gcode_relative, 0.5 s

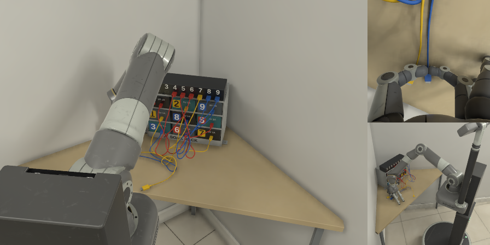R 639 143 3, -1 6 -100, -99 15 2, 0, tips 0 -13 157, 30 121 160, 0 8 160, -30 120 161. Base. Camera -419 -239 955, 80 10 -59, 12 -99 -1

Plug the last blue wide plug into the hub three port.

G91 G1 X0.0 Y-0.1 Z20.0
M100 (index) 0.0 -10.2 6.6
M100 (ring) 0.0 -11.7 7.5
